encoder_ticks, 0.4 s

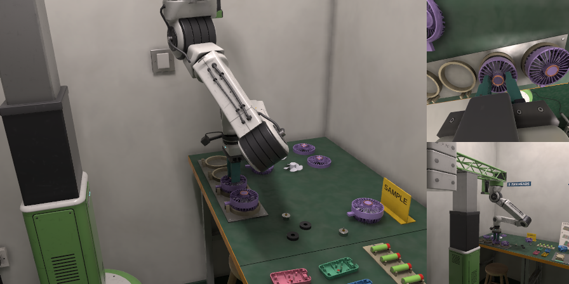R joints 75 57 -136 141 -145 92 -100, 452 53 63, 0 0 -100, -1 -100 0, 34. Torso joints 529. Base. Camera 129 -1095 672, 20 90 -38, 97 -24 -4
2900,2696,497,3651,401,3098,909,34,529,0,0,2048

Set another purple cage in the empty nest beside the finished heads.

2862,2691,564,3655,449,3132,922,74,528,0,0,2048
